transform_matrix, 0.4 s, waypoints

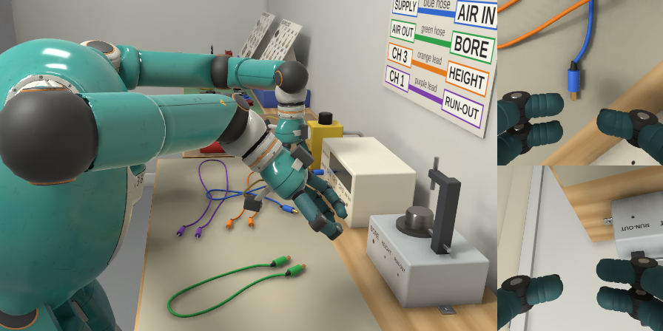R 469 -375 169, 71 -22 -67, 27 96 -3, 23, tips 0 -21 129, 12 19 130, -12 19 130. L 488 48 82, 3 -3 -100, 77 64 1, 23, tips 0 21 130, 12 -19 130, -12 -20 131. Base. Camera 236 -1039 512, 13 93 -34, 99 -13 2
right matrix: -0.650 0.274 0.709 0.469 0.163 0.961 -0.223 -0.375 -0.742 -0.029 -0.669 0.169; gripper: 0.023; thumb: 0.000 -0.021 0.129; index: 0.012 0.019 0.130; middle: -0.012 0.019 0.130
left matrix: -0.642 0.766 0.034 0.488 0.765 0.643 -0.028 0.048 -0.043 0.008 -0.999 0.082; gripper: 0.023; thumb: 0.000 0.021 0.130; index: 0.012 -0.019 0.130; middle: -0.012 -0.020 0.131
base: 0.000 0.000 0.000

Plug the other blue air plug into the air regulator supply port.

right matrix: -0.650 0.274 0.709 0.469 0.163 0.961 -0.222 -0.374 -0.743 -0.029 -0.669 0.169; index: 0.012 0.020 0.130; middle: -0.012 0.020 0.130
left matrix: -0.608 0.794 -0.007 0.485 0.794 0.608 -0.010 0.042 -0.003 -0.011 -1.000 0.060; index: 0.012 -0.020 0.130
